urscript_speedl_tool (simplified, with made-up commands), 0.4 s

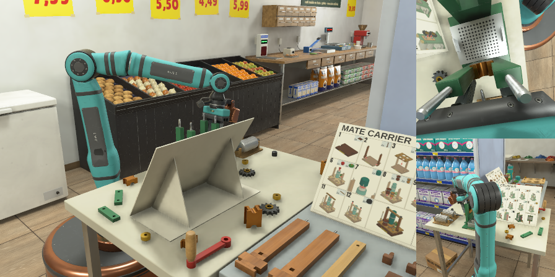R 21 463 1431, -12 98 -14, -73 0 68, 45. Base. Camera 1401, 0 31 95, 100 0 0

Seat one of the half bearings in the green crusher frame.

speedl(in_tool([-0.003, -0.002, 0.017, 0.00, 0.00, 0.00]), a=5)
rq_move(173)
set_base([0.000, 0.000, 0.000])
